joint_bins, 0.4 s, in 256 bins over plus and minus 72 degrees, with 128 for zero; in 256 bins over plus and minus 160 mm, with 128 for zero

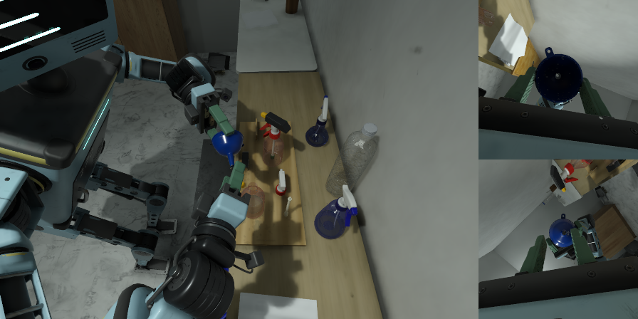R joints 97 59 -46 104 -45 55 69, 531 -172 313, 15 96 -22, -48 -12 -87, 40. L joints 94 20 -51 123 -142 57 128, 509 -75 305, 54 -82 -18, 19 -9 98, 68. Torso joints 321. Base. Camera 571 -426 720, -6 58 -81, 100 3 -5

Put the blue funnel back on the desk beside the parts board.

128 128 128 128 128 128 129 93 121 126 132 131 121 126 137 154 128 128 128 128
